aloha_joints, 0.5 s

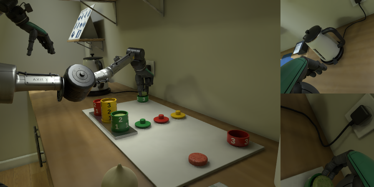R joints 82 27 -35 41 49 -70 -11, 736 -330 56, -1 -1 -100, 98 18 -1, 36, tips 16 20 124, 23 71 125, 7 71 125, -10 41 59, -22 40 54. L joints 121 29 -74 107 81 -102 75, 452 21 272, 0 0 -100, -100 0 0, 96, tips 15 12 123, 21 -106 124, 4 -106 125, -13 -107 122, -28 -104 102. Torso joints 223. Base. Camera -148 -856 305, 83 51 -24, 51 -86 -4
[2.120, 0.507, -1.284, 1.860, 1.408, -1.788, 1.305, 1.00, 0.015, 0.012, 0.123, 0.021, -0.106, 0.124, 0.004, -0.106, 0.125, -0.013, -0.107, 0.122, -0.028, -0.104, 0.102, 1.431, 0.472, -0.606, 0.722, 0.853, -1.226, -0.190, 0.37, 0.016, 0.020, 0.124, 0.023, 0.071, 0.125, 0.007, 0.071, 0.125, -0.010, 0.041, 0.059, -0.022, 0.040, 0.054, 0.223, 0.000, 0.000, 0.000]

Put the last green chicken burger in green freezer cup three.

[2.120, 0.507, -1.284, 1.860, 1.408, -1.788, 1.305, 1.00, 0.015, 0.012, 0.123, 0.021, -0.106, 0.124, 0.004, -0.106, 0.125, -0.013, -0.107, 0.122, -0.028, -0.104, 0.102, 1.430, 0.466, -0.607, 0.712, 0.851, -1.216, -0.193, 0.45, 0.014, 0.014, 0.124, 0.022, 0.073, 0.126, 0.007, 0.073, 0.125, -0.010, 0.041, 0.059, -0.022, 0.040, 0.054, 0.223, 0.000, 0.000, 0.000]
